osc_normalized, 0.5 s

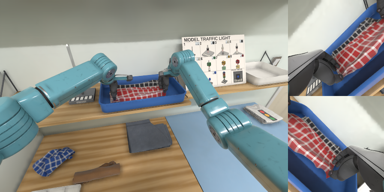R 663 -249 1208, 4 0 -100, 100 5 4, 22, tips 15 28 125, 21 66 125, 4 66 125. L 649 7 1212, 4 1 -100, -100 1 -4, 22, tips 15 -28 124, 21 -65 126, 4 -66 125. Base. Head -13 34. Camera 109 -19 1565, 80 -18 -57, -22 -98 0

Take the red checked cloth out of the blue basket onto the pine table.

[-0.002, -0.003, -0.078, 0.000, 0.000, 0.000, 0.53, 0.000, 0.000, 0.000, 0.000, 0.000, 0.000, 0.000, 0.000, 0.000, -0.010, -0.002, -0.078, -0.007, 0.001, 0.007, 0.54, 0.000, 0.000, 0.000, 0.000, 0.000, 0.000, 0.000, 0.000, 0.000, 0.000, 0.000, 0.000, 0.000, 0.000]
